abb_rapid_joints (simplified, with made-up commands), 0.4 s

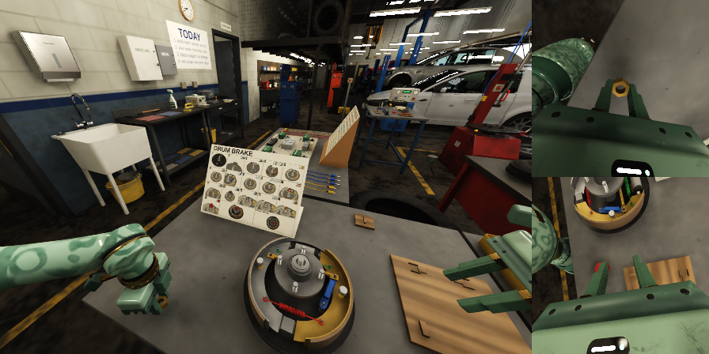R joints 122 105 -105 131 -92 91 -70, 325 -340 1069, 20 53 -82, 94 -35 0, 44. L joints 88 62 -102 124 -132 91 -50, 380 265 898, 1 0 -100, 100 3 1, 26. Torso joints 334. Base. Head 0 31. Camera 157 1 1394, 86 0 -51, 0 -100 0
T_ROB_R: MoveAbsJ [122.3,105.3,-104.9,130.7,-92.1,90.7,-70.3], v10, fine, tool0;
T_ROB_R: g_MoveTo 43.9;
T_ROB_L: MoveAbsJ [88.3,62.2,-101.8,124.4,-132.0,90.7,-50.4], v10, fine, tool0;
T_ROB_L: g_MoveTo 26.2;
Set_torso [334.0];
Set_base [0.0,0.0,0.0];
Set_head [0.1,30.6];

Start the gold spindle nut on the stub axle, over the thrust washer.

T_ROB_R: MoveAbsJ [122.3,105.3,-105.0,130.7,-92.1,90.6,-70.3], v10, fine, tool0;
T_ROB_L: MoveAbsJ [93.0,47.5,-96.0,124.0,-128.9,101.3,-25.6], v300, fine, tool0;
T_ROB_L: g_MoveTo 18.0;
